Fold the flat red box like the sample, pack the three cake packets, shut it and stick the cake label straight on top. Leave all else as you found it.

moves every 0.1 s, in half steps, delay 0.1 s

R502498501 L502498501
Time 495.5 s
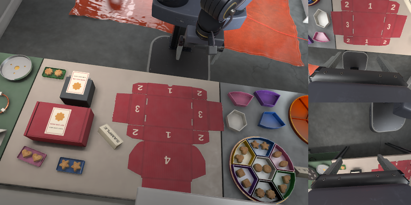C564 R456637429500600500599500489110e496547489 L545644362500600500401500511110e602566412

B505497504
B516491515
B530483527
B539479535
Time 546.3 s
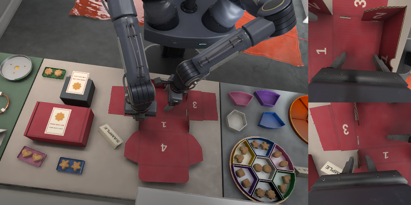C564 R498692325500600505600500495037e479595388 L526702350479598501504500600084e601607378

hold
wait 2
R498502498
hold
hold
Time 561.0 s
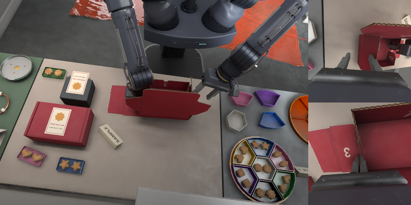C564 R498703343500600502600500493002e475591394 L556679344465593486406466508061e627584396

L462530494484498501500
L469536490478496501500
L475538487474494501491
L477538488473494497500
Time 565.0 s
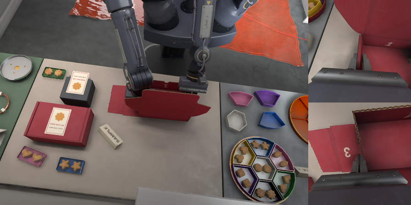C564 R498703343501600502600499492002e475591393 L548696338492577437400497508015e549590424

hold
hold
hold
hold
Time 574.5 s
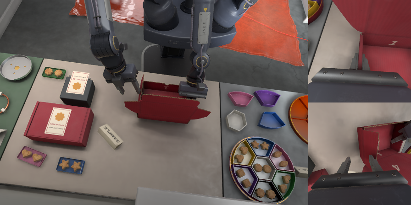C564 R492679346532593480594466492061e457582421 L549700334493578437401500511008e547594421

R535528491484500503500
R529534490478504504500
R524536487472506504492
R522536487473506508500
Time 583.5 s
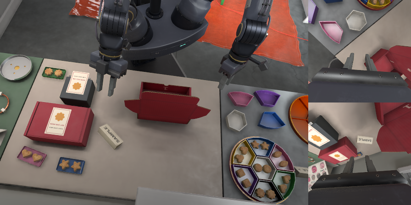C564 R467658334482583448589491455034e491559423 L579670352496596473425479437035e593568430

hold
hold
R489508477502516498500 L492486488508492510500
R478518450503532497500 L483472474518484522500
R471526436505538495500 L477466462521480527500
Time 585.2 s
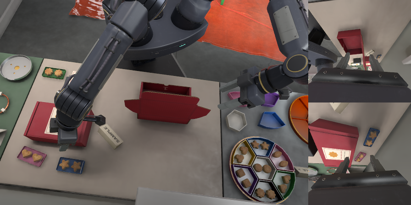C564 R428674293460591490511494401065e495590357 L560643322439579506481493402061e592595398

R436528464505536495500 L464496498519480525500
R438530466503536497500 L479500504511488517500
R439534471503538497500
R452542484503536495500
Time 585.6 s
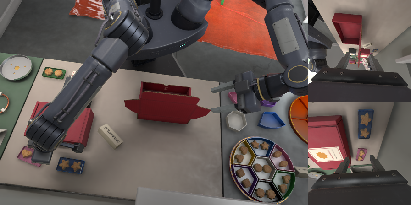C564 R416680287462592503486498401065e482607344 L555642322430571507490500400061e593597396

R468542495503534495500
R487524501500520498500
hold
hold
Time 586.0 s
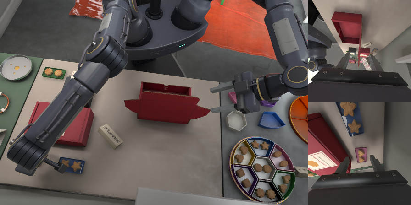C564 R410688285466593513466501406065e474616341 L555642322430571507490500400061e594597396

hold
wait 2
R502496502
R502494500
hold
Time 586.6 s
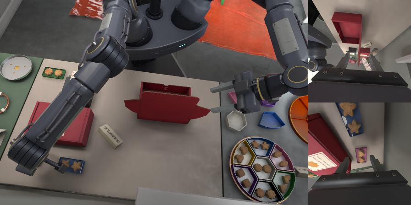C564 R410687285466593512467500406065e475616341 L555642322430571507490500400061e593597396

hold
hold
R485522503
R471546504500500500497
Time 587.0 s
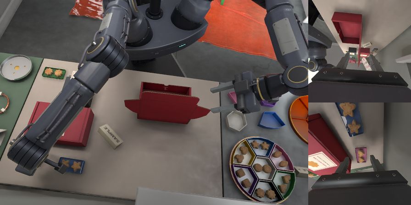C564 R408690285466593512467500406065e474617341 L555642322430571507490500400061e593597396

R468558507
R476552507
R484538507
R489528506
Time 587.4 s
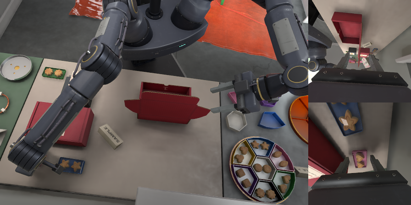C564 R404700286466593512467501406062e469624339 L555642322430571507490500400061e594597396

R495512505
R500502502
hold
R502498502500500500497
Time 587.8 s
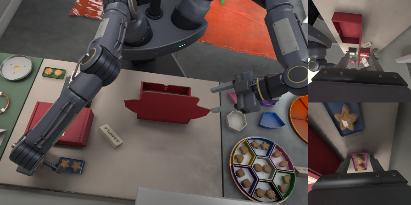C564 R403702286466593512467500406062e469625339 L555642322430571507490500400061e594597396

hold
R501496504500500500497
hold
R500496502500500500497
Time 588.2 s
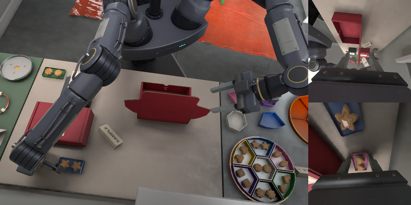C564 R403702286466593512467500406056e469624339 L555642322430571507490500400061e593597396

hold
R502498502500500500497
R502498502
R502498502500500500497
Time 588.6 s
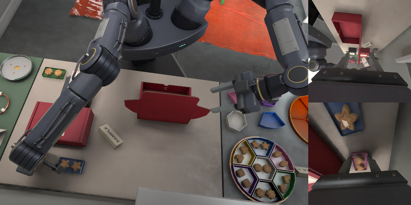C564 R403702286466593512467501406050e469625339 L555642322430571507490500400061e593597396

hold
hold
R500498502498500500497
hold
hold
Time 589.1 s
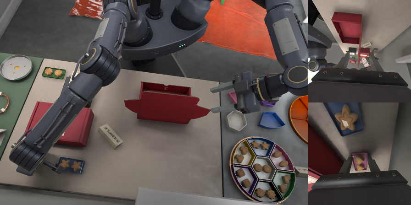C564 R403702286466593512467500406048e469624339 L555642322430571507490500400061e593597396

R515466499e514490501
R532434495500500500500
R557416494
R570420499500496500500
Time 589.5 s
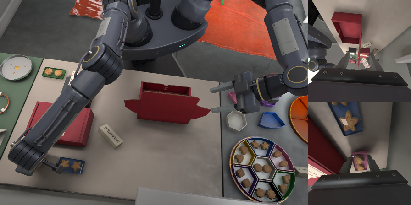C564 R407693285466593512467500406048e474618340 L555642322430571507490500400061e594597396

R580422499500482500500
R584424500500468500500
R587426502500462502500
R586430508500460502500
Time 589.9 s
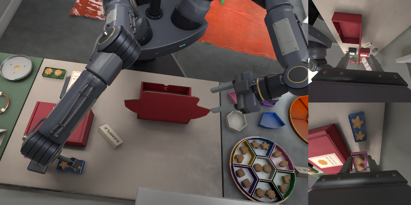C564 R425677285465593506483500401048e488603347 L555642322430571507490500400061e593597396

R584440530500460500500
R578452556502462500500e564424573
R569468580502462500500e557422586
R558480592500462500500e539422594
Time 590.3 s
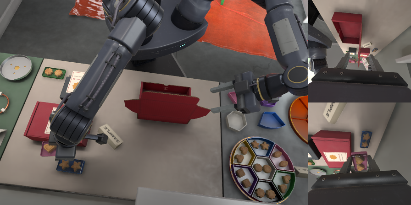C564 R442665293464593495513500401048e502585364 L555642322430571507490500400061e593597396

R553486597500462500500
R554488600502462500500
R554488600502462500500
R552488599502462500500
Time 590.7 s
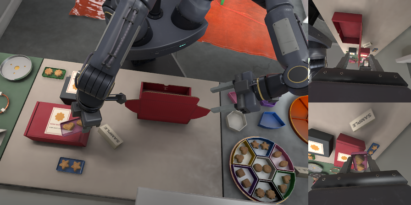C564 R456662316467593484544500410048e504570387 L555642322430571507490500401061e593597396

R554488600500462500500
R554488600500462500500
R555488598502462500500
R554486600502462500500
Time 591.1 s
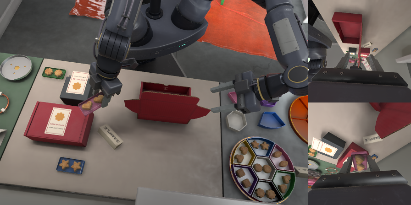C564 R467660337474593475568500427048e500561414 L555642322429571507490500401061e593597396

R553486597500462500500
R556488594500462500500
R568496586502462500500
R580506566502462500500
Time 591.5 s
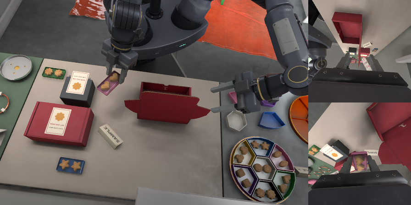C564 R478658354481593469585500447048e495562441 L555642322429571507490500401061e593597396

R590522529500462500500
R598534499500462500500
R602540481502462500500
R601542477500464498500
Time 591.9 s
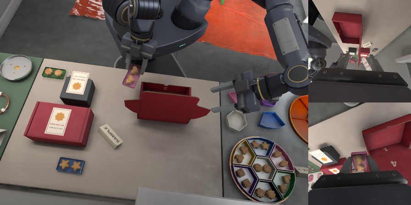C564 R497664359489593465596501473048e496561439 L555642322429571507490500400061e593597396

R602542475500472498500
R602542475500484498500
R602546475
R595552477
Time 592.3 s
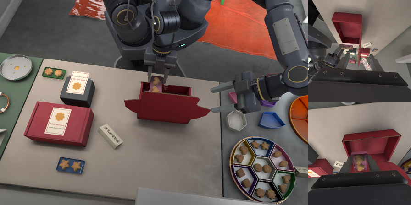C564 R518674354495593464600501490048e510564427 L555642322430571507490500400061e593597396

R575572483
R553586489
R526558493
R511522498
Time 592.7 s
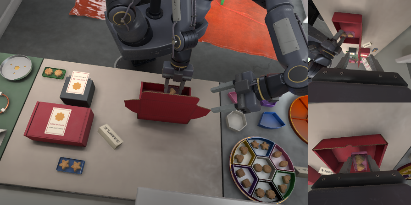C564 R532690350495593464600501490048e525573418 L555643322429571507490500400061e593597396

hold
R500500502500500498500
hold
hold
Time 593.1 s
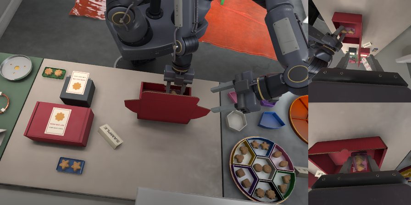C564 R533690350496593464600500490048e524572417 L555642322429571507490500400061e593597396

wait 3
R500500500
hold
hold
R498498502
hold
R498516502
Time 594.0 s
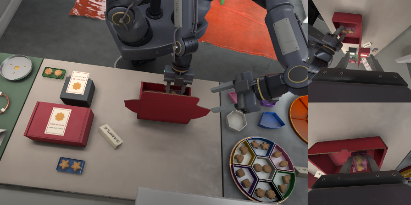C564 R533690350496593465600500490048e524573417 L555642322429571507490500400061e593597396

R500546500
R500556500
R500544502
R500522502500500500510
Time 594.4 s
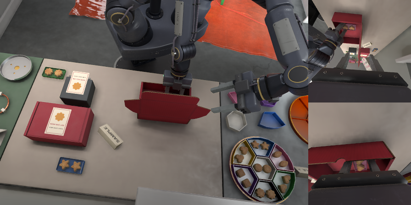C564 R533700350496593465600501490048e530578411 L555643322429571507490500400061e593597396

R498508502
hold
hold
hold
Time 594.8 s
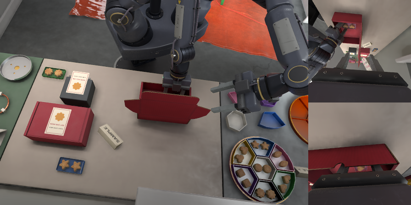C564 R533701350496593465600501490058e531578410 L555642322429571507490500400061e593597396

hold
R499476504
R500436510
R483414511
R454418505500498500500
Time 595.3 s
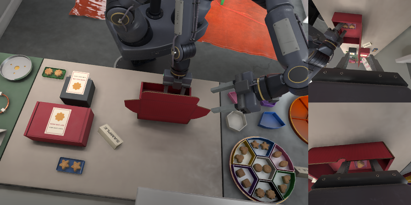C564 R532690352496593465600500490058e524572418 L555642322429571507490500400061e593597396

R424442494500490500500
R401468485502478502500
R392490479502468502518
R389496476503464503500
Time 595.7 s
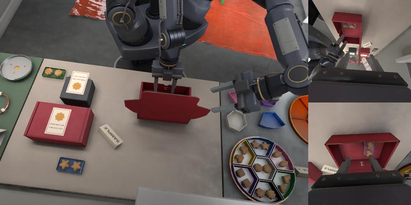C564 R512682349501594466600501506058e502562411 L555642322429571507490500400061e593597396

R390496477503464505500
R390494479501464504500
R390494477503464503500
R396494470503466503500e383510481
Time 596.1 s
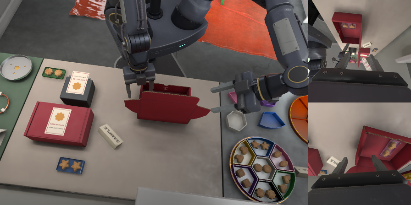C564 R492682344508595469596502530076e472560402 L555642322429571507490500400061e593597396

R399492458501466504500e422514483
R409490448501464504500e464512476
R417488437503464505500
R423488428503464505500
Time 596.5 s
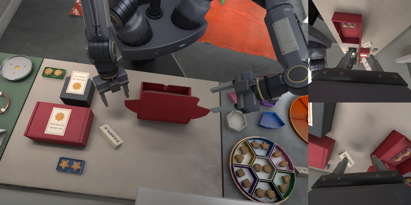C564 R471680334514595473585503553076e460562397 L555642322430571507490500400061e593597396

R423486420503464505500
R425486419503464503500
R427488419502464502500
R430492418501464504500
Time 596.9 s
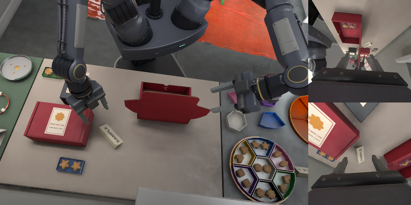C564 R455677317518596481567502574076e460569382 L555642322430571507490500400061e593597396

R433498412501462504500
R439506411502464502500
R442512408502464502500e487584409
R444518406501464504500
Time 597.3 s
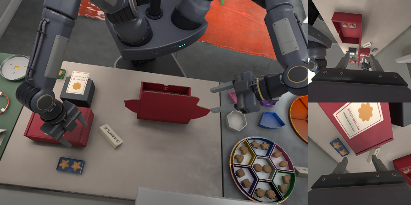C564 R440678297521597488544501590076e457584363 L555642322430571507490500400061e593597396

R456528419501464504500
R474542441502466502500
R487542465502472502500
R497522485500486502500
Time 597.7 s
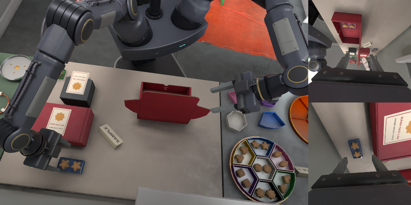C564 R432687281521598497517499599076e452604350 L555642322430571507490500400061e593597396

R500502498498496502500
hold
hold
hold
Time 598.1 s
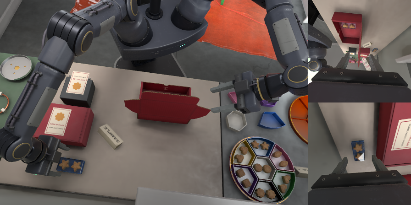C564 R432688281521598497515500599076e452604350 L555642322430571507490500400061e594597396

hold
R502496500
hold
R502496502
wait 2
R509536498500506500497
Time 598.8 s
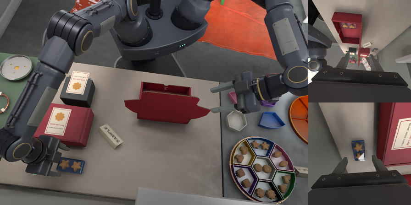C564 R432687281521598497515500599076e452604350 L555642322430571507490500400061e593597396

R515572495500510500500
R517576496500510500500
R511548498
R506524501498504500500
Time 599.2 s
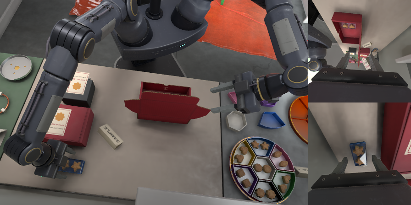C564 R435700279521598496521500598073e453610347 L555643322430571507490500400061e593597396

R502506502500502500497
hold
R500496502500500502497
hold
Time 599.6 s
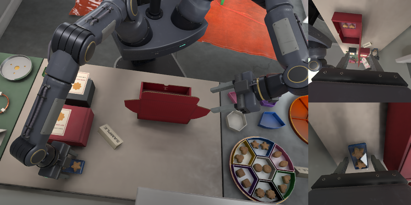C564 R435703279520598496522500598067e453610346 L555642322430571507490500400061e593597396

R502496502500500500497
R502498502
R502498502498500500497
hold
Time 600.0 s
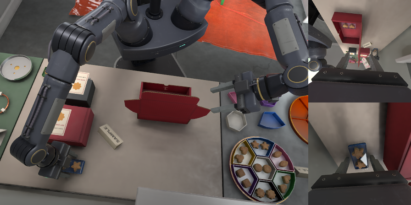C564 R435703279520598496522500598061e453610347 L555642322430571507490500400061e593597396

R500496502500500500497
hold
R500498502500500500497
R502498502
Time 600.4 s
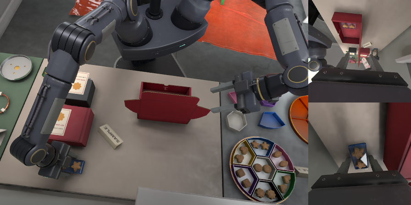C564 R435702279520598495522500598055e453610346 L555642322430571507490500400061e593597396

R502498502500500500497
hold
R500498502500500500497
hold
